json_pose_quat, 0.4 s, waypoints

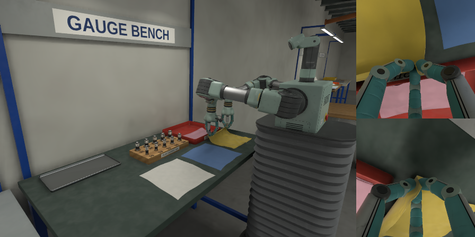R 526 -183 912, 0 -1 -100, -100 0 0, 4, tips 0 -8 147, 8 6 147, -9 7 147. L 524 35 912, 0 -1 -100, -27 96 -1, 4, tips 0 9 147, 9 -6 147, -8 -6 147. Base. Camera -192 1156 1372, 64 -72 -26, -75 -67 0
{"right": {"position": [0.526, -0.183, 0.912], "rotation": [0.001, 0.707, -0.707, 0.003], "gripper": 0.004, "thumb": [0.000, -0.008, 0.147], "index": [0.008, 0.006, 0.147], "middle": [-0.009, 0.007, 0.147]}, "left": {"position": [0.524, 0.035, 0.912], "rotation": [0.000, 0.138, -0.990, 0.005], "gripper": 0.004, "thumb": [0.000, 0.009, 0.147], "index": [0.009, -0.006, 0.147], "middle": [-0.008, -0.006, 0.147]}, "base": [0.000, 0.000, 0.000]}

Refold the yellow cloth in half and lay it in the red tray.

{"right": {"position": [0.532, -0.183, 0.905], "rotation": [0.000, 0.707, -0.707, 0.004], "gripper": 0.000, "thumb": [0.000, -0.005, 0.145], "index": [0.009, 0.005, 0.146], "middle": [-0.008, 0.004, 0.147]}, "left": {"position": [0.531, 0.035, 0.905], "rotation": [-0.001, 0.138, -0.990, 0.005], "gripper": 0.001, "thumb": [0.000, 0.007, 0.146], "index": [0.009, -0.005, 0.147], "middle": [-0.008, -0.005, 0.147]}}
